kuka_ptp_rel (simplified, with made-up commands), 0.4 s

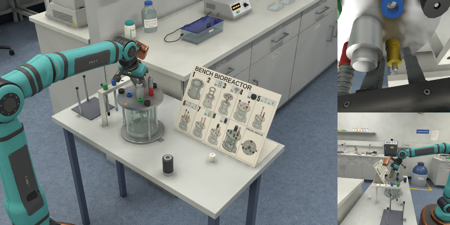R joints -24 -6 106 3 54 -7, 633 267 215, 37 21 -91, -50 86 0, 31. Camera -20 -1125 1072, 41 73 -55, 86 -51 -3

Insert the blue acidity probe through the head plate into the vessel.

PTP_REL {A1 -1.09, A2 -1.70, A3 -1.64, A4 -0.07, A5 1.66, A6 0.22}
GRIP(37.6)
